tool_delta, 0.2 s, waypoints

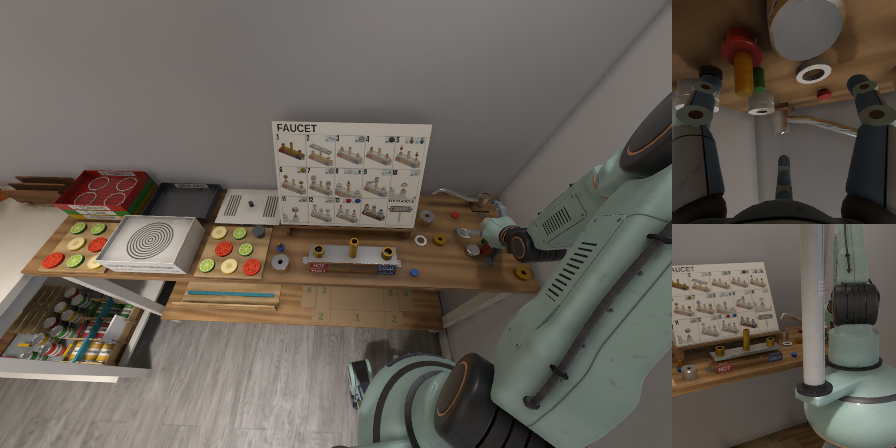R 484 633 424, 16 71 68, -66 -44 61, 142, tips 0 -81 147, 71 41 146, -71 41 146. Base. Camera 689, 0 82 57, 100 0 0

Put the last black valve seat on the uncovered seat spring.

R509488488499500501500t500498499i500500500m500500500 B500500500
